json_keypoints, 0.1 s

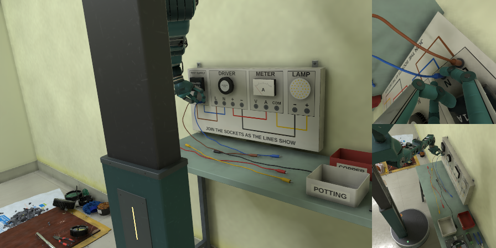R 581 338 1039, 66 -24 -72, 75 12 65, 34, tips 0 30 106, 20 11 152, -20 12 152. Base. Camera -644 -620 1357, 73 63 -26, 63 -77 -9
{"arm": {"points": [502.1, 367.2, 1124.3, 560.7, 334.8, 1021.1, 601.0, 341.5, 1055.9], "thumb": [0.0, 29.7, 106.5], "index": [19.6, 11.3, 152.5], "middle": [-20.0, 11.5, 152.3]}, "base": [0.0, 0.0, 0.000]}

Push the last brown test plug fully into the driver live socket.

{"arm": {"points": [503.5, 366.7, 1124.7, 562.4, 334.5, 1021.9, 601.8, 340.9, 1055.8], "thumb": [0.0, 29.5, 107.1], "index": [18.9, 10.7, 152.5], "middle": [-19.7, 11.2, 152.4]}}
